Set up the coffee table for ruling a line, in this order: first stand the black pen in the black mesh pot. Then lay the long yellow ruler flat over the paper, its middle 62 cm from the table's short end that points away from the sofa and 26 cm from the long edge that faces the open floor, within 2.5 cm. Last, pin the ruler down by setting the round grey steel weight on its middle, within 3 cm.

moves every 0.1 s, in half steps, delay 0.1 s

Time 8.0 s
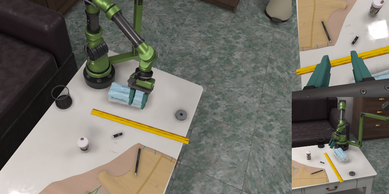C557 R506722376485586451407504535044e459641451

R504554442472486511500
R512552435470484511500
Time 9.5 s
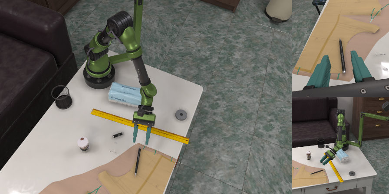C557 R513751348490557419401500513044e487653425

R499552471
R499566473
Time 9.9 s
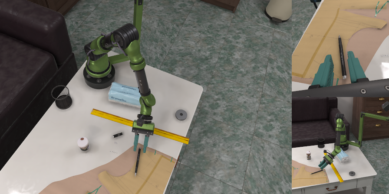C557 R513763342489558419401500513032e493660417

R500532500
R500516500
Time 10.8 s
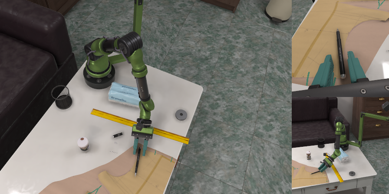C557 R513769342489557419401500513032e497666413

hold
hold
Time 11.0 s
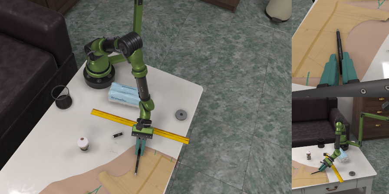C557 R513769342490557419401500513010e497666413

hold
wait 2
R500482500
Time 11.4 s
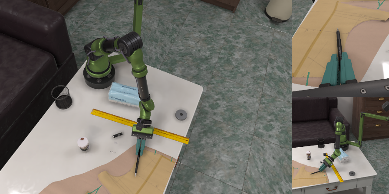C557 R513769342490557419401500513009e497666413

R500462502
R488446512509506497500
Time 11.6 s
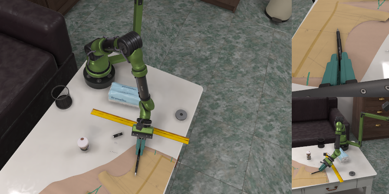C557 R513768342490557419401500513009e497664413

R471436523517512495500
R455442537524516492500
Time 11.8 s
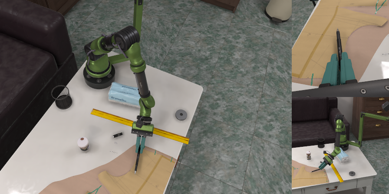C557 R512762343488559420401501515009e493660417

R440454550526520490500
R429460558528522491500
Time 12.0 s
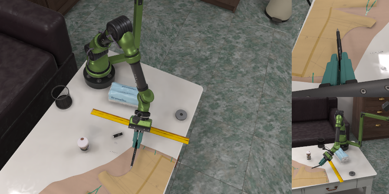C557 R507755347486567427402502521009e485653422

R422462561528522491500
R420464563526524488500
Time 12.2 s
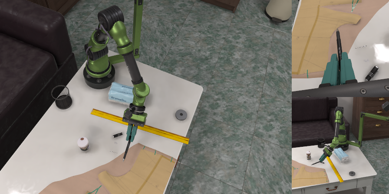C557 R499751353483574435404503529009e477648428

R419466565524526490500
R419464565524526490500
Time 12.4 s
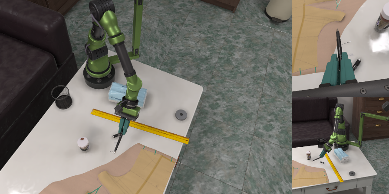C557 R491746360481581444408505538009e469644436

R418464563524528490500
R418464563522530490500
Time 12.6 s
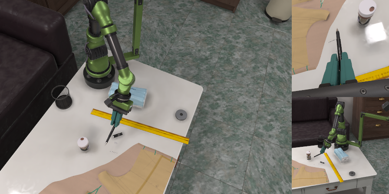C557 R482742368480586454412505547009e462642444

R420464561520530489500
R422464559520530489500
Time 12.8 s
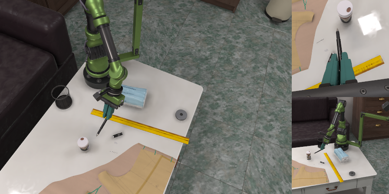C557 R473738375479591463418504557009e457641453

R425464558520530489500
R425466554518532489500
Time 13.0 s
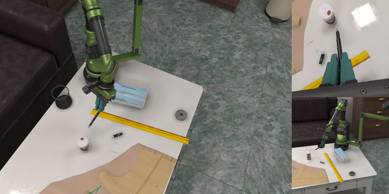C557 R465734381480594472425504566009e453641461

R428466550517532487500
R433464545515532486500
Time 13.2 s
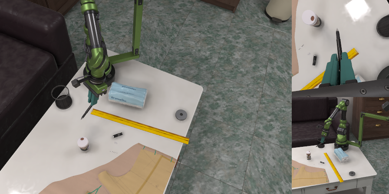C557 R457730387482596480433503574009e450643468

R438464542515532486500
R440466538515532486500
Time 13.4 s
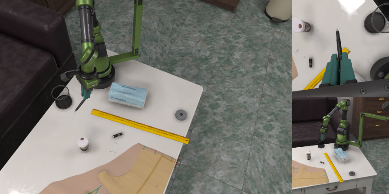C557 R450726392486598487442503582009e449644473

R441466534513532486500
R446468531511532484500
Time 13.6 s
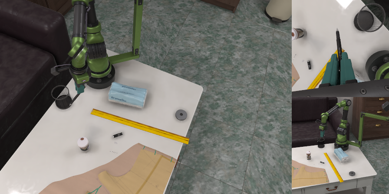C557 R443723397491599493453502588009e449645476

R451472526509532483500
R453476522507532483500
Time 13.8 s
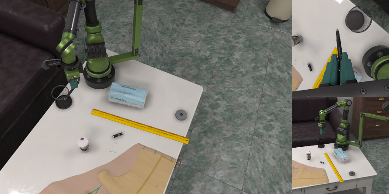C557 R437719400497600498464501593009e449645477

R456478519505532481500
R461482515505532481500
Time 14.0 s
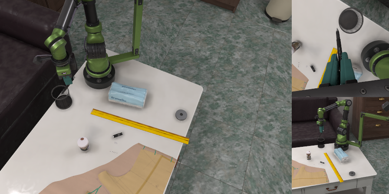C557 R432716403504600500475501597009e450645477

R463490512503530482500
R466502510501528482500
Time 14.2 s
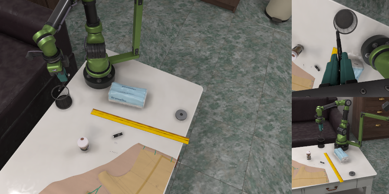C557 R428714404512599501488500599009e450645475

R470512509501526484500
R478518508500518488500
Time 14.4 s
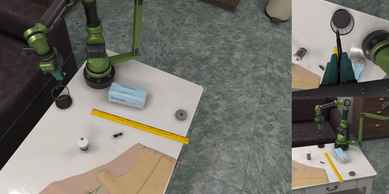C557 R424714406519598500499500600009e450644473

R485518505499510492500
R493512503
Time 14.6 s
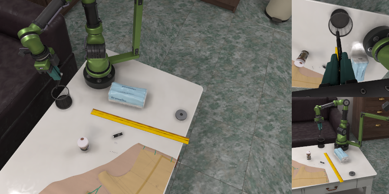C557 R422716407524597498506500600009e451643471

hold
hold
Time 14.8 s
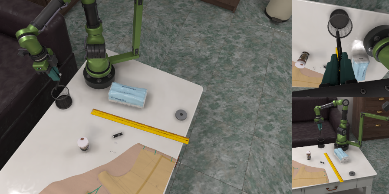C557 R421717407525597498508500600009e451643469

hold
R499518504500502500500
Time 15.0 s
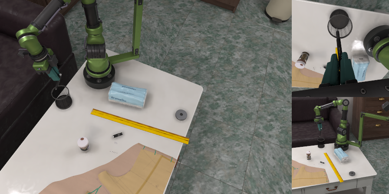C557 R421717407525597498508500600009e451643470

R501538506
R501558506500502500500
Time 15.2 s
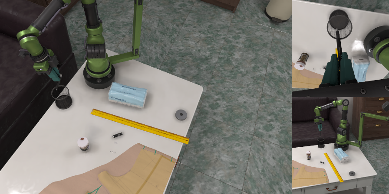C557 R421720407525597498509500600009e451643469

R501574504
R499580504
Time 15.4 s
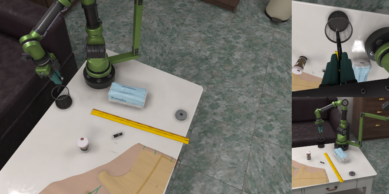C557 R421728408525597498509500600009e451643467

R500578502
R500568500
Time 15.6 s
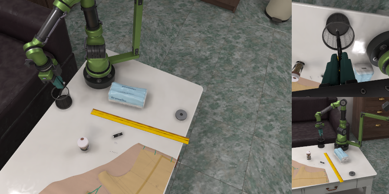C557 R421737408526597498509500600009e451642462

R500552500
R498532500
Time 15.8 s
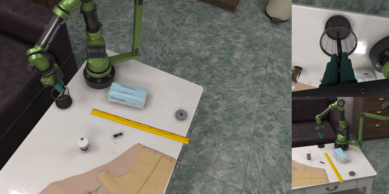C557 R421744408525597498509500600009e451641454

R498516500500500500519
R500506500
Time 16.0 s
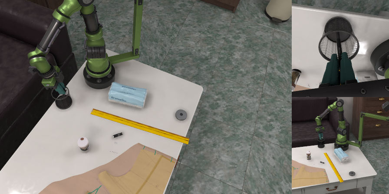C557 R421747408525597498509500600009e452641449

R500502500
hold
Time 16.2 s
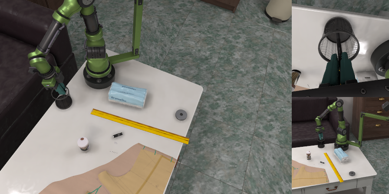C557 R421747408526597498509500600009e452641448

hold
hold
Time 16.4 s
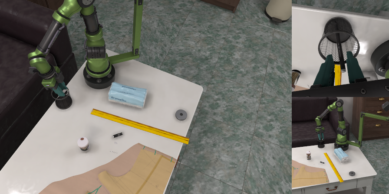C557 R421747408525597498509500600028e452641448

hold
hold
R500482500
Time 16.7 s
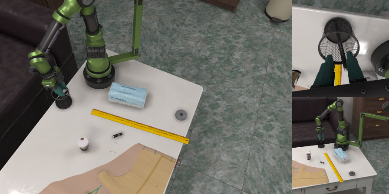C557 R421747408525597498509500600028e452641448

R500460500
R502434498500498502500
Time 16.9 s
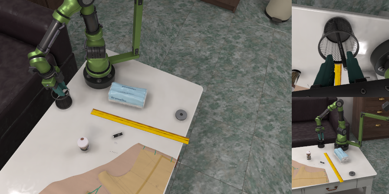C557 R421746408525597498509500600028e452641450

R505422497501492504534
R512444490500482510500
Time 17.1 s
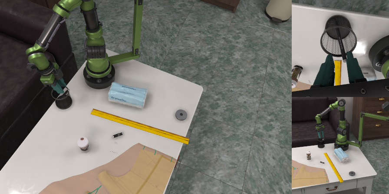C557 R421739408525597498509500600028e451641459

R522476481499474518500
R529496475500470520500
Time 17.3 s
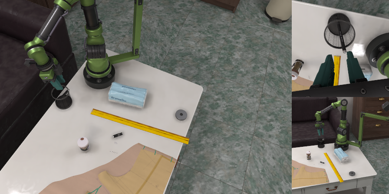C557 R422732407521598499502500600036e450642466

R532504471498468520500
R534508469497468520500
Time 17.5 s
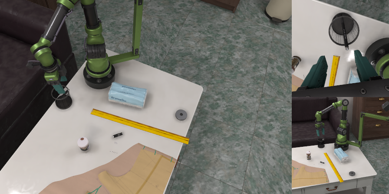C557 R425731404513599501491500600062e450643468

R536510468495470519500
R537512466495470519500
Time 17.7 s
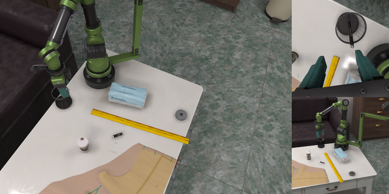C557 R429732401505600501478500598062e450643468

R537512466495468519500
R537510466493468519500
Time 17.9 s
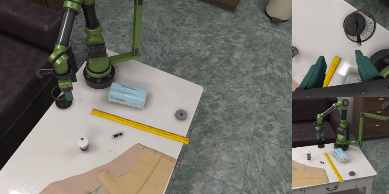C557 R433733397497600499467500594062e450643466

R539510464491468517500
R541510465489468516500
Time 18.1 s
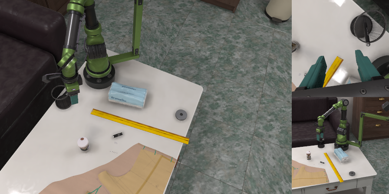C557 R437734393490599496456499590062e450642465

R541510465489468514500
R541510465489468514500
